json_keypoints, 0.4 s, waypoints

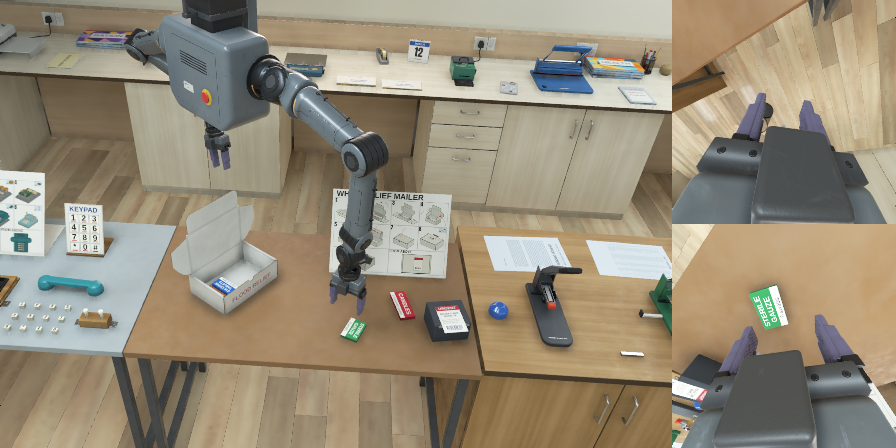R 46 -536 109, 0 0 -100, -27 96 0, 84. L 158 276 202, -4 -22 -97, -15 97 -21, 50. Base. Camera -983 -1461 1442, 58 56 -59, 72 -70 4
{"right": {"points": [45.3, -536.0, 229.3, 59.3, -585.6, 109.2, 31.7, -485.8, 109.4]}, "left": {"points": [162.7, 302.8, 319.1, 153.2, 310.1, 194.6, 163.7, 242.5, 209.6]}, "base": [0.0, 0.0, 0.000]}

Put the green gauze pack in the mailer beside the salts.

{"right": {"points": [56.3, -561.0, 223.3, 75.5, -608.9, 103.2, 37.6, -512.6, 103.4]}, "left": {"points": [162.5, 302.9, 319.1, 153.1, 310.2, 194.6, 163.5, 242.6, 209.6]}, "base": [-0.1, 0.0, 0.000]}
